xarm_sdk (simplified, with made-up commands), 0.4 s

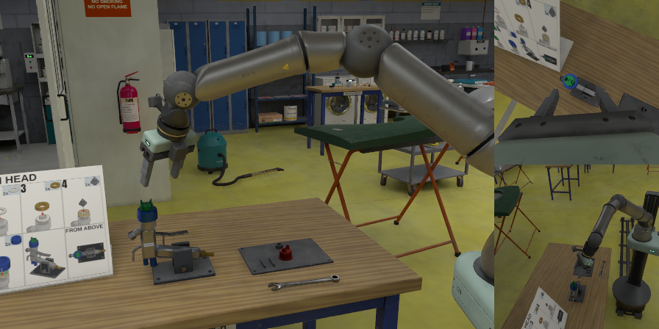R 739 -212 1106, 35 -32 -88, -67 -75 0, 70. Base. Camera 490 720 1383, 5 -96 -26, -100 -5 -2
arm.set_servo_cartesian([739.4, -212.3, 1106.0, 179.8, -28.0, -41.7])
arm.set_gripper_position(538)
base.move(0.0, 0.0, 0.0)

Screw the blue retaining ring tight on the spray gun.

finish()
